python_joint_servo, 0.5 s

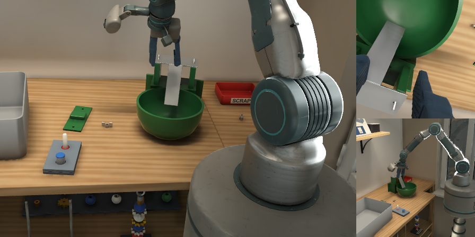R joints -37 34 103 -13 28 35, 542 347 210, 29 8 -95, -22 98 2, 58. Torso joints 310. Base. Camera -701 149 741, 86 8 -50, 14 -99 9
arm.servo_j([-0.638, 0.588, 1.790, -0.227, 0.486, 0.606])
arm.gripper.move(0.058)
torso.move(0.310)
base.move(0.000, 0.000, 0.000)

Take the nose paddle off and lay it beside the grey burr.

arm.servo_j([-0.584, 0.645, 1.781, -0.355, 0.440, 0.804])
